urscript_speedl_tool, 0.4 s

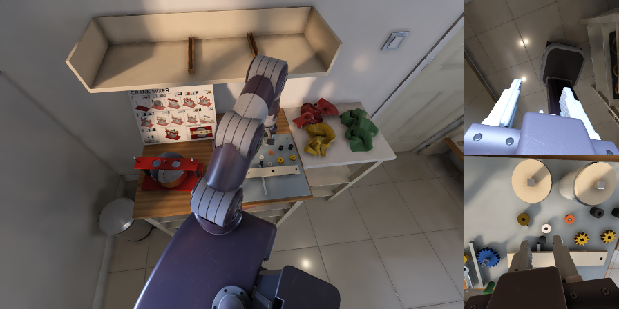R 143 752 541, 0 100 4, 95 -1 32, 34. L -393 600 -171, 0 100 0, 40 0 92, 60. Base. Head -67 58. Camera 894, 0 85 53, 100 0 0

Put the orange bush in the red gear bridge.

speedl(in_tool([-0.013, 0.133, 0.146, 0.02, 0.02, 0.37]), a=5) # right
rq_move(163) # right
speedl(in_tool([-0.001, 0.000, 0.000, 0.00, 0.00, 0.00]), a=5) # left
rq_move(92) # left
set_base([0.000, 0.000, 0.000])
set_head([0.00, 0.00])
